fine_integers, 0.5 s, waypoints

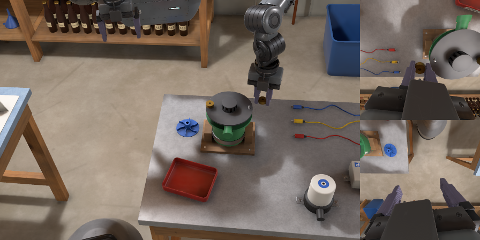R 299 -112 1158, 0 0 -100, 0 -100 0, 94. L 475 303 992, 0 0 -100, -39 -92 0, 24. Base. Camera 1409 34 1973, -67 1 -74, 8 100 -6
29924,-11208,115778,-31404,55,-36,9400,47476,30309,99157,30766,-6167,-3,2427,0,0,0

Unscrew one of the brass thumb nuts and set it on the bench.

29914,-11206,115782,-31409,54,-33,9400,47660,35638,89628,23143,-21238,1,20,-4,8,-1
